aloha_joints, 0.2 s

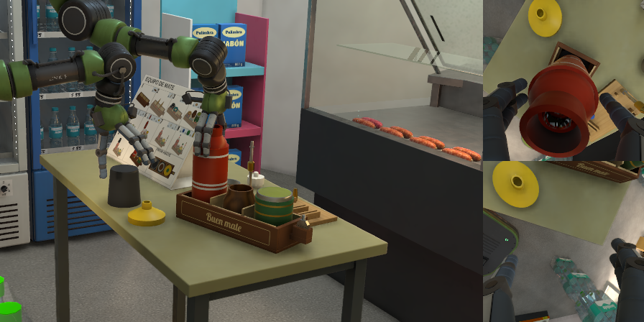R joints -17 -11 110 13 -107 59, 396 -150 176, 32 -27 -91, 71 -57 41, 126, tips 0 -75 146, 12 74 147, -12 74 147. L joints -29 33 53 -33 -88 -87, 605 -23 187, -6 -11 -99, 46 88 -12, 102, tips 0 60 145, 12 -58 147, -12 -59 147. Torso joints 828. Base. Camera 433 -1788 666, 13 95 -28, 99 -13 5
[-0.511, 0.583, 0.924, -0.575, -1.538, -1.511, 0.81, 0.000, 0.060, 0.145, 0.012, -0.058, 0.147, -0.012, -0.059, 0.147, -0.301, -0.199, 1.923, 0.230, -1.876, 1.033, 1.00, 0.000, -0.075, 0.146, 0.012, 0.074, 0.147, -0.012, 0.074, 0.147, 0.828, 0.000, 0.000, 0.000]

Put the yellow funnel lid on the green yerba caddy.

[-0.510, 0.582, 0.928, -0.575, -1.539, -1.513, 0.83, 0.000, 0.062, 0.145, 0.012, -0.060, 0.147, -0.012, -0.061, 0.147, -0.301, -0.199, 1.923, 0.230, -1.876, 1.033, 1.00, 0.000, -0.075, 0.146, 0.012, 0.074, 0.147, -0.012, 0.074, 0.147, 0.827, 0.000, 0.000, 0.000]
